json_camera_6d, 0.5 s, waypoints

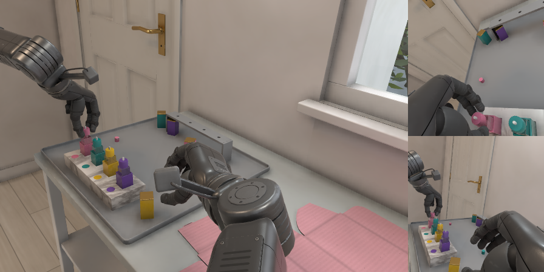R -55 75 551, -58 40 71, 13 -82 56, 36, tips 15 21 124, 21 72 125, 4 72 125, -12 73 122, -28 75 109. L -293 -16 836, -4 90 43, -25 41 -88, 21, tips 15 -28 124, 24 -63 125, 6 -65 125, -10 -40 66, -21 -39 60. Base. Camera 472, 5 -90 -44
{"right": {"position": [-0.055, 0.075, 0.551], "rotation": [-0.807, -0.411, -0.424, 0.125, -0.821, 0.557], "gripper": 0.036, "thumb": [0.015, 0.021, 0.124], "index": [0.021, 0.072, 0.125], "middle": [0.004, 0.072, 0.125], "ring": [-0.012, 0.073, 0.122], "little": [-0.028, 0.075, 0.109]}, "left": {"position": [-0.293, -0.016, 0.836], "rotation": [0.968, 0.144, -0.204, -0.246, 0.412, -0.877], "gripper": 0.021, "thumb": [0.015, -0.028, 0.124], "index": [0.024, -0.063, 0.125], "middle": [0.006, -0.065, 0.125], "ring": [-0.010, -0.040, 0.066], "little": [-0.021, -0.039, 0.060]}, "base": [0.000, 0.000, 0.000]}

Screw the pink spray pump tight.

{"right": {"position": [-0.056, 0.075, 0.551], "rotation": [-0.807, -0.410, -0.425, 0.125, -0.822, 0.556], "gripper": 0.037, "thumb": [0.015, 0.021, 0.125], "index": [0.021, 0.072, 0.126], "middle": [0.004, 0.072, 0.125], "ring": [-0.012, 0.073, 0.122], "little": [-0.027, 0.075, 0.109]}, "left": {"position": [-0.294, -0.017, 0.836], "rotation": [0.996, 0.017, 0.092, 0.075, 0.446, -0.892], "gripper": 0.000, "thumb": [0.016, -0.044, 0.120], "index": [0.023, -0.055, 0.123], "middle": [0.005, -0.055, 0.123], "ring": [-0.010, -0.040, 0.063], "little": [-0.021, -0.039, 0.057]}, "base": [0.000, 0.000, 0.000]}
